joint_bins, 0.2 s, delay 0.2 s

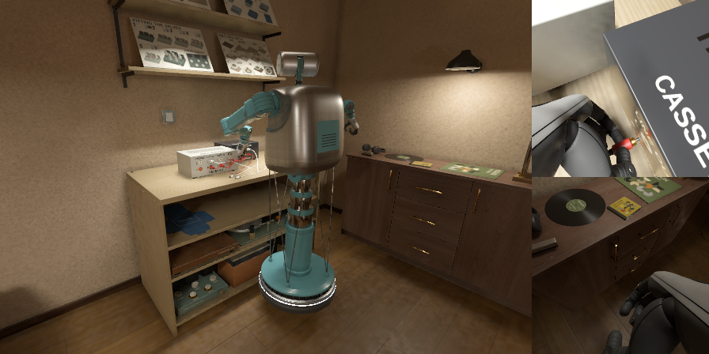R joints 66 25 87 116 124 100 -143, 151 -678 1027, 59 -17 -79, -78 -37 -50, 13, tips 17 27 107, 18 67 108, 6 44 75. L joints 71 6 -86 66 -128 70 -10, 574 -26 866, 39 -62 -68, 0 -74 67, 1, tips 18 -35 106, 19 -56 108, 7 -45 62. Torso joints 345. Base. Camera -907 1083 1276, 71 -64 -29, -67 -75 1

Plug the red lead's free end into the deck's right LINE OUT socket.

128 128 128 128 128 128 128 35 128 128 128 128 128 128 128 128 128 129 126 129 122 130 127 124 1 128 128 128 128 128 128 128 128 128 128 128 128 128
